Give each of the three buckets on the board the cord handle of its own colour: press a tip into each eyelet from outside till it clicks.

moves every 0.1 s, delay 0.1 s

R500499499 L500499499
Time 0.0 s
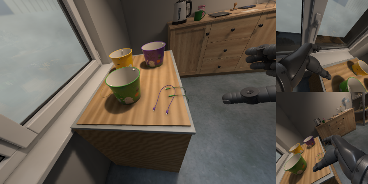C540 R542531287442541570571483568096t515488623i521606624m504606625r487607622l472604602e617557223 L413512290519557580598496479096t515512623i521394624m504394625r487393622l472396602e370522211 E527519

B501498502
B503494506
B506488513
B509481520
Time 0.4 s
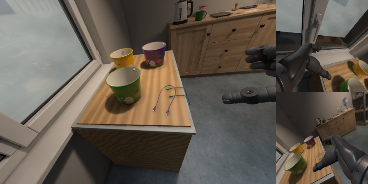C540 R542531287442541570571483568096t515488623i521606624m504606625r487607622l472604602e618557223 L413512290519557580598496479096t515512623i521394624m504394625r487393622l472396602e371522211 E527519

B513474527
B517468532
B520463538
B522459544
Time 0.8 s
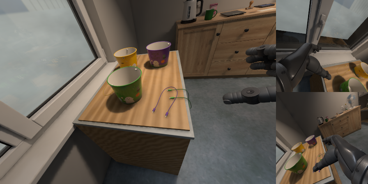C540 R542531287442541570571484568096t515488623i521606624m504606625r487607622l472604602e618557223 L413512290519557580598496479096t515512623i521394624m504394625r487393622l472396602e371522211 E527519

B525454549
B528449554
B530445558
B532442562
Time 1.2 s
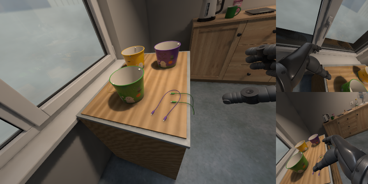C540 R542531287442541570571483568096t515488623i521606624m504606625r487607622l472604602e618557223 L413512290519557580598496479096t515512623i521394624m504394625r487393622l472396602e371522211 E527519

B534439565
B536436568
B536435569
B537434571
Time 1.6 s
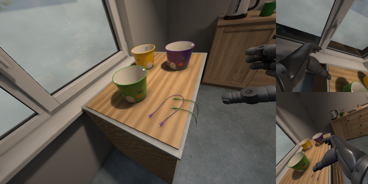C540 R542531287442541570571484568096t515488623i521606624m504606625r487607622l472604602e617557223 L413512290519557580598496479096t515512623i521394624m504394625r487393622l472396602e370522211 E527519

B538433571
B538434570
B537434570
B536436569
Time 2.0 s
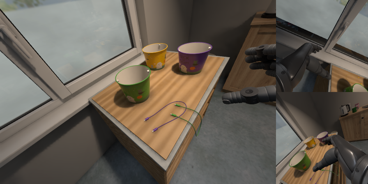C540 R542531287442541570571484568096t515488623i521606624m504606625r487607622l472604602e617557223 L413512290519557580598496479096t515512623i521394624m504394625r487393622l472396602e370522211 E527519

B535437567
B534440564
B531443560
B529446557
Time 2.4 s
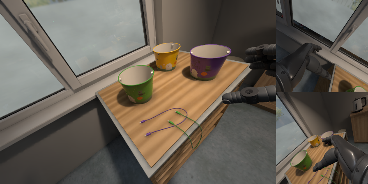C540 R542531287442541570571484568096t515488623i521606624m504606625r487607622l472604602e617557223 L413512290519557580598496479096t515512623i521394624m504394625r487393622l472396602e370522211 E527519

B527450553
B525455548
B522460543
B519464538
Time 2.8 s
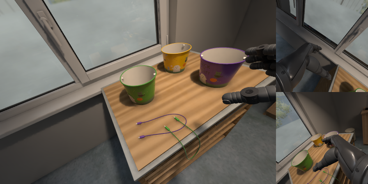C540 R542531287442541570571484568096t515488623i521606624m504606625r487607622l472604602e617557223 L413512290519557580598496479096t515512623i521394624m504394625r487393622l472396602e370522211 E527519

B515471530
B512476524
B508483518
B505489512
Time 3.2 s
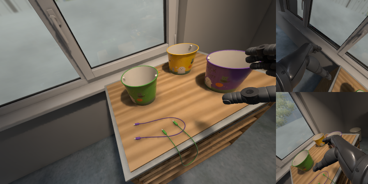C540 R542531287442541570571484568096t515488623i521606624m504606625r487607622l472604602e617557223 L413512290519557580598496479096t515512623i521394624m504394625r487393622l472396602e370522211 E527519

hold
hold
hold
hold
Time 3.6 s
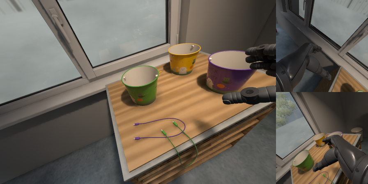C540 R542531287442541570571483568096t515488623i521606624m504606625r487607622l472604602e617557223 L413512290519557580598496479096t515512623i521394624m504394625r487393622l472396602e370522211 E527519

hold
hold
hold
hold
R500495498 L499496497e500496496
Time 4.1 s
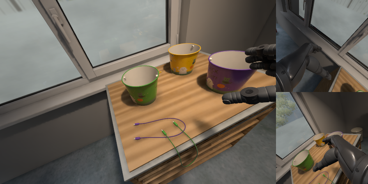C540 R542531287442541570571484568096t515488623i521606624m504606625r487607622l472604602e617557223 L413512290519557580598496479096t515512623i521394624m504394625r487393622l472396602e370522211 E527519

R499486496501500500500e498489495 L499488496501500500500e501486489
R498475495e497480490 L498478494e501473483
R498470495501500499500e495475487 L498472495501500499500e501463483
R500470498e495475485 L499470497e500458485
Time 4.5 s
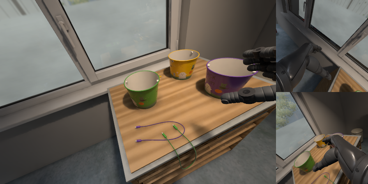C538 R544531290442540571571482568096t515488623i521606624m504606625r487607622l472604602e618559224 L415514294520556581598496478096t515512623i521394624m504394625r487393622l472396602e373522211 E527519

R501476501500500500500e496480485 L501474500500500500500e500457489
R502483503499500501500e496484484 L503480503e500459492
R503492503e496490484 L503489504499500501500e499464494
R502499502e498498490 L502497503e500479497
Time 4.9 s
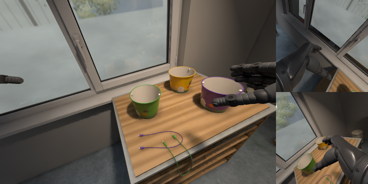C534 R549538299443541571572483567096t515488623i521606624m504606625r487607622l472604602e620566226 L420520305521556580597496478096t515512623i521394624m504394625r487393622l472396602e377520218 E527519

R501502501
hold
hold
R500497499500500500500
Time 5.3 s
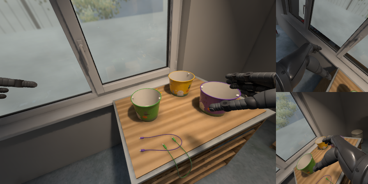C534 R549541301443541571572483567096t515488623i521606624m504606625r487607622l472604602e621568225 L421522306521557580597496478096t515512623i521394624m504394625r487393622l472396602e377520218 E527519

E499501
E484514
E459536
R500499499 E435556
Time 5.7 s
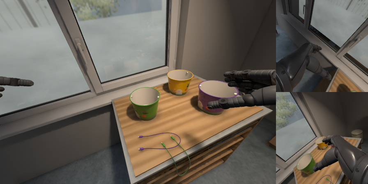C537 R546539303440541568569483571096t515488623i521606624m504606625r487607622l472604602e621567232 L417521302517557581598496482096t515512623i521394624m504394625r487393622l472396602e378519212 E524521

E428562
E444548
hold
hold
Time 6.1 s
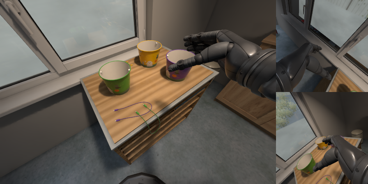C550 R527535314425541552550483585096t515488623i521606624m504606625r487607622l472604602e616562262 L402516282497557582600496506096t515512623i521394624m504394625r487393622l472396602e385514186 E509534

hold
hold
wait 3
Ri499500500m500496500
Ri497500500m500476497r500484501l500495502
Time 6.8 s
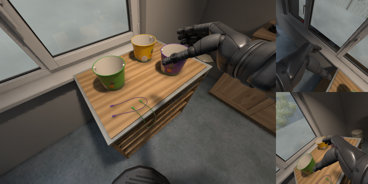C551 R526534314424541551549483586096t515488623i521606624m504605625r487607622l472604602e616562263 L401516281496557582600496507096t515512623i521394624m504394625r487393622l472396602e385514184 E509534

Ri496500500m501450480r500456492l502471507
Ri495500500m502446456r502439465l506443491
Rm502468457r503454448l507443463
Rm501489475l504469455
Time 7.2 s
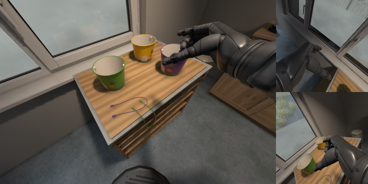C551 R526534314425541551549483586073t515488623i515605624m506546585r489542588l478545592e616562263 L401516281496557582600496507096t515512623i521394624m504394625r487393622l472396602e385514184 E509534

Rr501497482l500493469
Rm500499495r500500496l500500490
Rr500501496l501501495
Rr500501496
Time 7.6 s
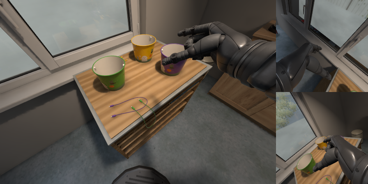C551 R526534314425541551549483586072t515488623i515605624m506544575r490540569l479538561e616562263 L401516281496557582600496507096t515512623i521394624m504394625r487393622l472396602e385514184 E509534

Rr500500498l501500498
Rr500500499
R499500499499499501500
R497501497498498502500
R494502496496497504500l500501500e501500499
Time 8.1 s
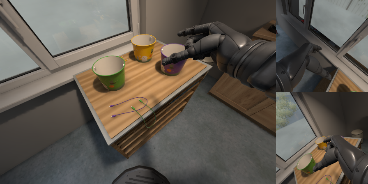C551 R525534314424541550549484586072t515488623i515605624m506544574r490540566l479538559e616562263 L401516281496557582600496507096t515512623i521394624m504394625r487393622l472396602e385514184 E509534

R492503494494495506500e502499498
R489503492492493508500e503499497
R487505489490492511500e503501497
R485504487488491513500e503500497
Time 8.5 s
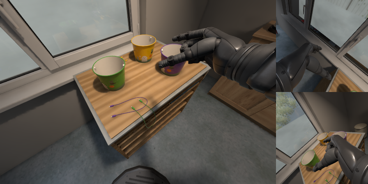C551 R521536311417537541543496590072t515488623i515605624m506544574r490540566l479539559e616562263 L401516281496557582600496507096t515512623i521394624m504394625r487393622l472396602e385514184 E509534

R483505485485489515500e504501496
R482503483482489517500e504500496
R482501480479488519500e504499495
R482498477476488521500e505500494
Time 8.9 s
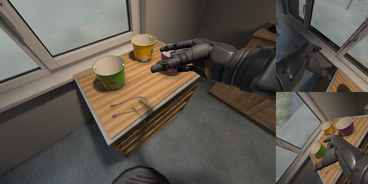C551 R514537304405524522528524593072t515488623i515605624m506544574r490540566l479539559e618562261 L401516281496557582600496507096t515512623i521394624m504394625r487393622l472396602e385514184 E509534

R483495475473488523500e505500494
R485490475470488525500e505500494
R488486475467489527500e506501493
R491480477463489529500e506500492
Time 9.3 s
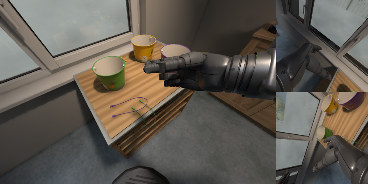C551 R506534294400496502498562578072t515488623i515605624m506544574r490540566l479539559e620562259 L401516281496557582600496507096t515512623i521394624m504394625r487393622l472396602e385514184 E509534

R494476479460490530500e506500492
R499471484457490531500e506500492
R503468489455491532500e506501492
R508464496452492533500e506501492
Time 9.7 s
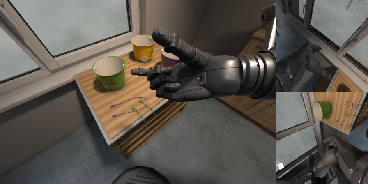C551 R505523287411455503458585533072t515488623i515605624m506544574r490540566l479539559e622562256 L401516281496557582600496507096t515512623i521394624m504394625r487393622l472396602e385514184 E509534

R513464504450493534500e506501492
R518465512448493534500e506501492
R523468520447493534500e506502492
R527472527447494535500e505502492
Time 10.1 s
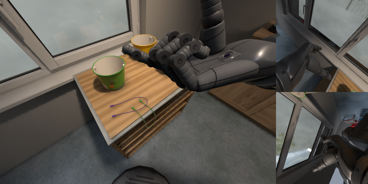C551 R511508290437432538422557474072t515488623i515605624m506544574r490540566l479539559e624561252 L401516281496557582600496507096t515512623i521394624m504394625r487393622l472396602e385514184 E509534

R531479534446495536500
R533488539446496536500
R535496542445496536500
R535505543447497536500e504501492
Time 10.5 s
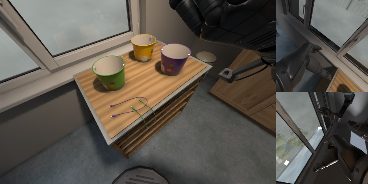C551 R525501306464453581414483451072t515488623i515605624m506544574r490540566l479539559e627560248 L401515281496557582600496507096t515512623i521394624m504394625r487393622l472396602e385514184 E509534

R536513542448499537500e504503492
R535523540449501536500e504502492
R534530535451502534500
R531536530453503533500
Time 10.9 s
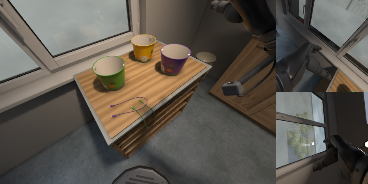C551 R539510323474504596442420487072t515488623i515605624m506544574r490540566l479539559e629561245 L401516281496557582600496507096t515512623i521394624m504394625r487393622l472396602e385514184 E509534

R529540524455505532500
R526542518457507531500
R523544512458508529500
R520544506460508526500e504496493
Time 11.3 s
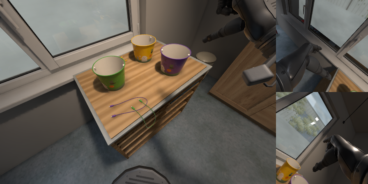C551 R550528332468547582483412544072t515488623i515605624m506544574r490540566l479539559e630562242 L401516281496557582600496507096t515512623i521394624m504394625r487393622l472396602e385514184 E509534

R517543501463509524500e504495493
R515540497466509521500e503496494
R513538493468509519500e503498494
R510534490472509516500
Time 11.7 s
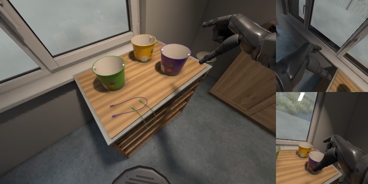C551 R557546331455569557516444581072t515488623i515605624m506544574r490540566l479539559e631560239 L401516281496557582600496507096t515512623i521394624m504394625r487393622l472396602e385514184 E509534

R508530488474508514500
R506525488477507512500
R506520488480507510500
R504517489484506507500
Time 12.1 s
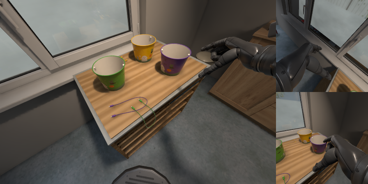C551 R559558326446576537534480592072t515488623i515605624m506544574r490540566l479539559e632560238 L401515281496557582600496507096t515512623i521394624m504394625r487393622l472396602e385514184 E509534

R503513490487504505500
R502510492490503504500
R502506495493502503500
hold
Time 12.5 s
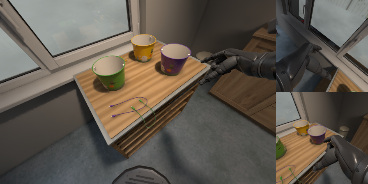C551 R560564322442577527540498592072t515488623i515605624m506544574r490540566l479539559e632560237 L401515281496557582600496507096t515512623i521394624m504394625r487393622l472396602e385514184 E509534

R500500499
hold
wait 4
R500498499
hold
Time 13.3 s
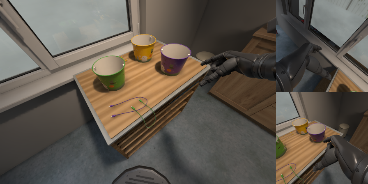C551 R561564322441577526540500591072t515488623i515605624m506544574r490540566l479539559e632560237 L401515281496557582600496507096t515512623i521394624m504394625r487393622l472396602e385514184 E509534

hold
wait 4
Lt500504499i500495498m500498499
Lt498512494i500491495m500491495r500495497l500498499
Lt501519489i500481487m500483489r500490494l499491494
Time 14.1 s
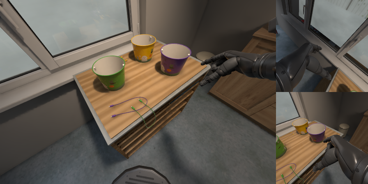C551 R561564321441577526540500592072t515488623i515605624m506544574r490540566l479539559e632560237 L401515281496557582600496507096t515515622i521392623m504392625r487393621l472396602e385514184 E509534

Lt501518486i500481485m500482487r500481487l499487490
Lt502513489i500486488m500489491r500482486l498483484
Lt500506494i500493493m500492493r500488490
Lt499502497r500494495
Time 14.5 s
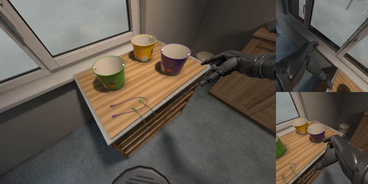C551 R561564321441577526540500591072t515488623i515605624m506544574r490540566l479539559e632560237 L401515281496557582600496507096t516535608i521372609m504374611r487373607l470379589e385514184 E509534

Ll499497497
hold
Ll500499499
hold
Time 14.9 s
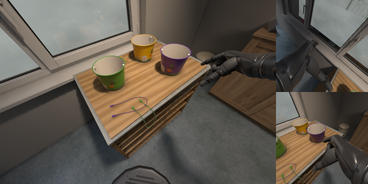C551 R561564321441577526540500591072t515488623i515605624m506544574r490540566l479539559e632560237 L401515281496557582600496507096t515536606i521370607m504370608r487369604l469375583e385514184 E509534

L500499500
L499500502499502499500
L499500505498504498500
R499499500 L498501508497506497500
L497501511496509497500
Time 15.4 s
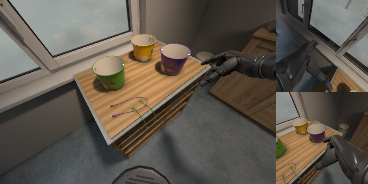C551 R561564321441577526540500592072t515488623i515605624m506544574r490540566l479539559e632560237 L401516282500558581600495504096t515536606i521370607m504370608r487369604l469375583e383515186 E509534

L496502515495512496500e481515518
L496503518494515495500e477519524
L496504522494517495500e476521528
L496505525494520495500e477522530
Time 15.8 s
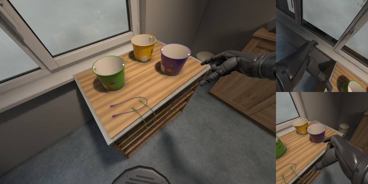C551 R560564321441577526540500591072t515488623i515605624m506544574r490540566l479539559e632560237 L401517289518564575598488487096t515536606i521370607m504370608r487369604l469375583e375522195 E509534

L498507529494522495500e477524535
L499509533494525496500e479526540
L502512537495527497500e481528545
L505514541496528497500e484530550
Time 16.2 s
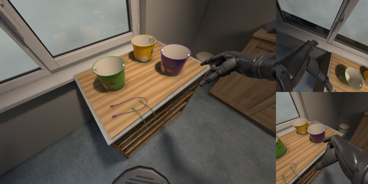C551 R560564322441577526540500591072t515488623i515605624m506544574r490540566l479539559e632560237 L401521300544568559588480457096t515536606i521370607m504370608r487369604l469375583e367532211 E509534

L508516543497529498500e488529554
L513518545498530499500e493528557
L519519547500532500500e497528557
L525522548502532501500
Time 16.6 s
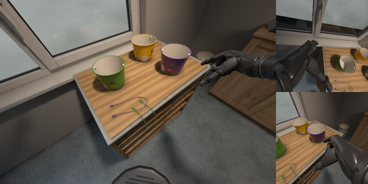C551 R560564321441577526540500591072t515488623i515605624m506544574r490540566l479539559e632560237 L406528317565568533563475426096t515536606i521370607m504370608r487369604l469375583e364544234 E509534

L530523548503532502500
L536523546504531502500e514521559
L542524545505530503500e519516558
L545522541506528503500e522512552
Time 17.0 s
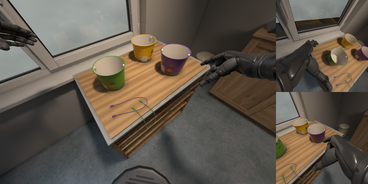C551 R560564321441577526540500591072t515488623i515605624m506544574r490540566l479539559e632560237 L419538335572569503524479405096t515536606i521370607m504370608r487369604l469375583e370552257 E509534

L548522536507527504500e525511549
L550522532507526504500e528511546
L550521528508524504500e529508542
L549519525508522504500e530505538
